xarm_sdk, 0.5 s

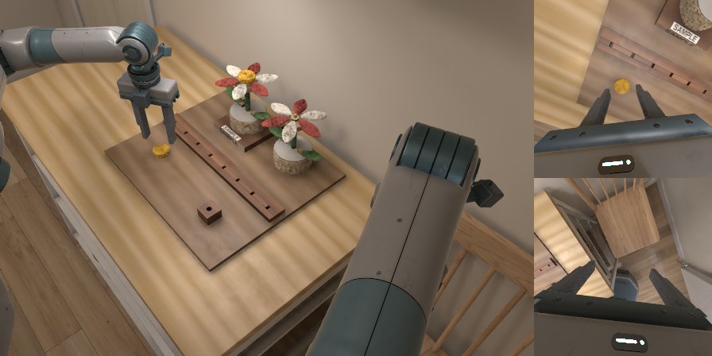R 681 29 277, 0 0 -100, 0 -100 0, 128. L 296 611 73, 0 0 -100, 93 -36 0, 60. Base. Camera 495 -268 862, 6 67 -74, 100 -8 0
right.set_servo_cartesian([680.6, 29.4, 277.4, 179.9, 0.1, 0.0])
right.set_gripper_position(850)
left.set_servo_cartesian([295.8, 611.0, 73.3, -179.9, 0.1, 69.1])
left.set_gripper_position(398)
base.move(0.0, 0.0, 0.0)

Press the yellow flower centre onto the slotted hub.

right.set_servo_cartesian([680.6, 29.5, 277.6, 179.9, 0.1, 0.0])
left.set_servo_cartesian([293.9, 611.0, 57.0, -180.0, 0.2, 66.0])
base.move(-0.1, 0.0, 0.0)
